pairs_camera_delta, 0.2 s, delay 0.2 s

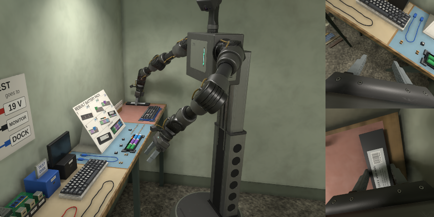R -231 -51 2334, -20 92 34, 17 -31 94, 58. L -71 235 1277, -63 77 11, -21 -31 93, 73. Base. Camera 703, 0 -95 -31

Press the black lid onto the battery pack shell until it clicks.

R: position x=+9 y=-35 z=-53 rotation rx=-0.2 ry=+4.6 rz=+1.6 grip=-8 | L: position x=+0 y=+0 z=+0
